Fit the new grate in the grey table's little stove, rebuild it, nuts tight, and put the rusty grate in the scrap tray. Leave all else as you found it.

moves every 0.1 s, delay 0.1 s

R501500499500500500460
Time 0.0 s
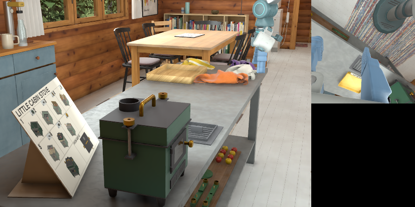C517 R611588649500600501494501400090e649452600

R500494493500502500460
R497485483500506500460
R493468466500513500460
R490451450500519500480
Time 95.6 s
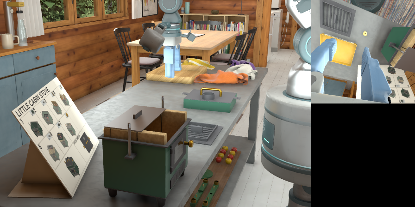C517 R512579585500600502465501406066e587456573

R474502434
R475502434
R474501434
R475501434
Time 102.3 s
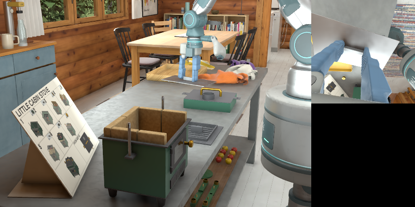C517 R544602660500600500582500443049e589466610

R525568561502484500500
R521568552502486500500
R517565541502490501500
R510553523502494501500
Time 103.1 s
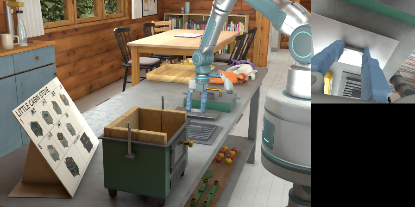C517 R555645687500600501594501465049e584500642

hold
hold
R500501499500500501516
hold
hold
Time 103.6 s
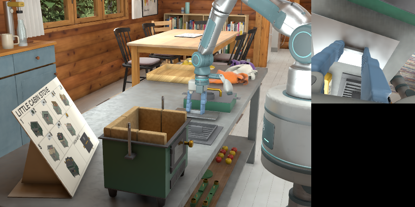C517 R555646687500600501594500465049e583502643

hold
hold
hold
R502496499
R504487498
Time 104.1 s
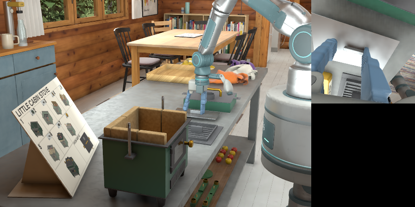C517 R555646687500600501594501465066e583502643

R503471493500501500471
R499453486500503500500
R493440471500506500500
R488434455500510500500
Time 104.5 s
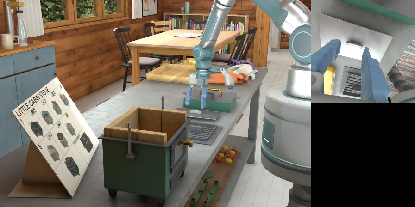C517 R555635685500600501593501464047e585493638

R485433441499513500500
R483432436499515500500
R483432434499515500500
R482432433499515500500
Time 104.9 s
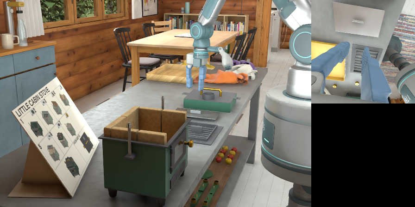C517 R549608664499600502586502449037e589471617

R482439432498515500500
R482451432498515500500
R482468433498515500500
R482484433498515500500
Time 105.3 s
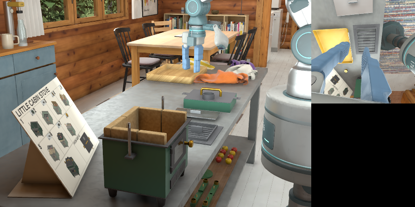C517 R541583638499600502573502432037e597455593

R482495433498515500500
R482500433499515500500
R482500433499515500500
R482501433498515500500
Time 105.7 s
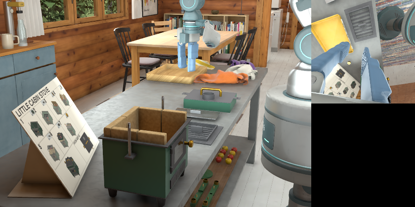C517 R533579611499600502557502418037e599452581

R482501433498515500500
R481501433499515501500
R481501433499515501500
R481502433498515501500
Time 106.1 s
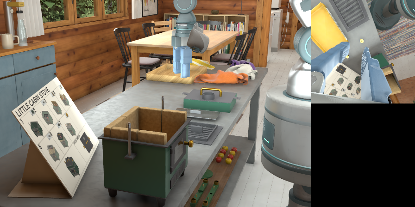C517 R525579585500600502538502408037e596452572

R481502433498515500500
R481501433499515500500
R481501433499515500500
R481501434498514501500
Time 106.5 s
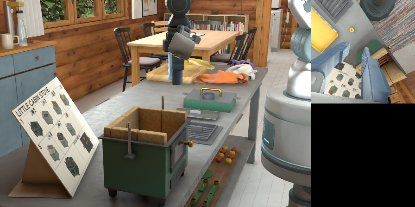C517 R517579558500600502518502402037e590454563

R482502434498514501500
R481501434499515501500
R481501433499515501500
R481501433499515500500
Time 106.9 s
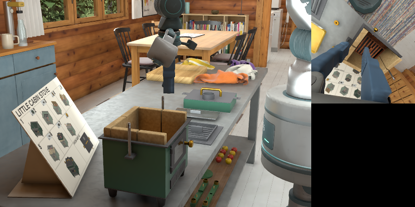C517 R509579532499600501498501400037e584458552

R481502434498515500500
R481502434498515501500
R483507440499514501500
R486515450499511501500
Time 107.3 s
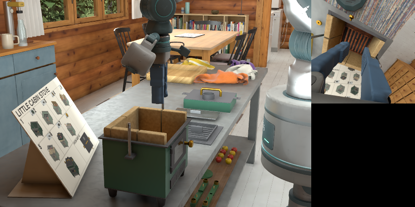C517 R501579505500600501477501403037e576466540

R490525467499508500500
R495530484
R499528495
R501518500499500501500
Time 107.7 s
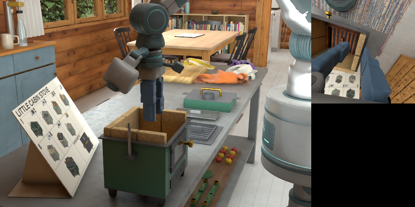C517 R497587490500600501465501406037e569475531

R501509500
hold
hold
R500500501
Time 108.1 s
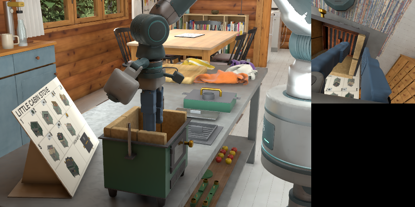C517 R497592490499600500465500406037e568477530

hold
hold
hold
R502514501
R502525502
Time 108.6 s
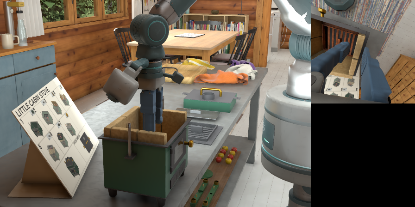C517 R497592490499600500465500406037e567477530

R503526503
R502514504500500500463
R503505504
hold
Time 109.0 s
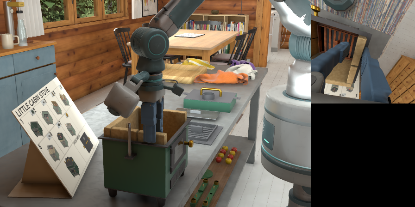C517 R497600490500600500465500406036e565480528

hold
R501499501
R501490501
R501478501
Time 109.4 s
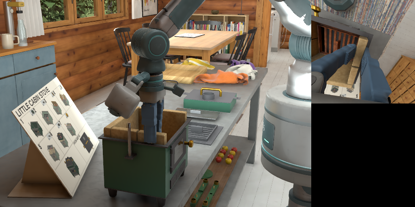C517 R497601491499600500465500406019e565480528

R500457500
R501441501
R501432500
R501435501
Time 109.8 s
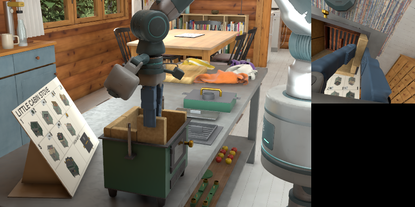C517 R497586491499600500465500406019e570474531

R501449501
R500466501
R501484501
R501494501
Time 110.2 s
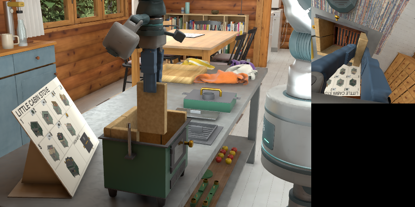C517 R497565491499600500465500406019e576468535

hold
hold
R505491510500496501500
R509485521500490501500
R517484538500481500500
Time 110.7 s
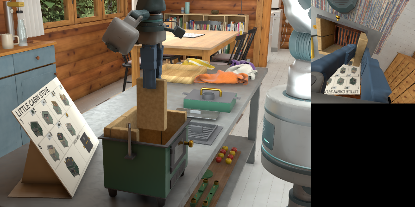C517 R497563492499600500467500406019e577467535

R523491551500473499500
R526497561500468499500
R527499564501467500500
R528499564502467500500
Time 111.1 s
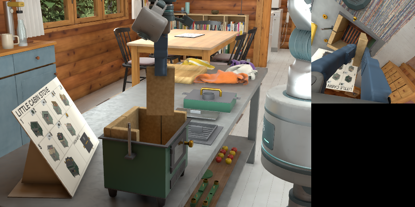C517 R505559510499600499501499400019e587458546

R528499564502467499500
R528499564501466499500
R527500565501466499500
R527502565502466500500
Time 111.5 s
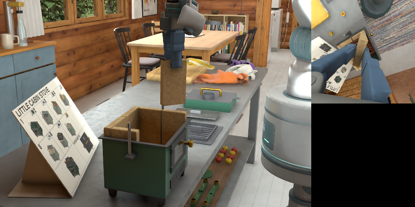C517 R516559535498600499546500411019e599451557

R527508564502467500500
R527523562502467499500
R525540558502469499500
R519556546502476499500
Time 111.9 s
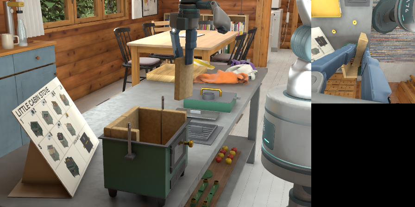C517 R527563561498600500582501442019e609448565

R513564531502484499500
R507568516501492499500
R504568505
R502568501
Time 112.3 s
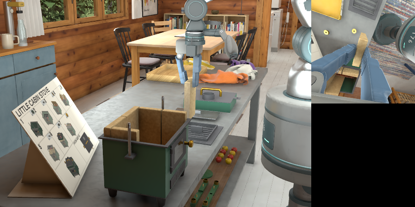C517 R533587575499600501594501465019e596452569

R501565499
R501555499
R501541499
R501526500
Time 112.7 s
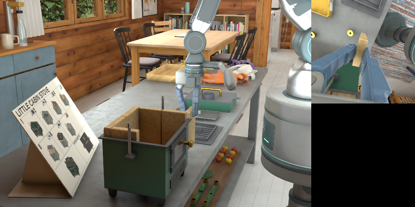C517 R533613575499600501594501465019e574463571

R501515500
R500507500
hold
hold
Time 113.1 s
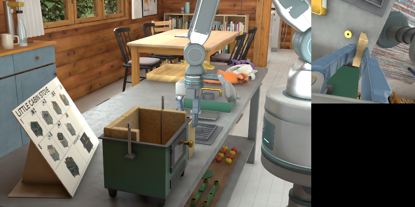C517 R533621575499600500594501465019e568468572

hold
hold
R501502499500500501517
hold
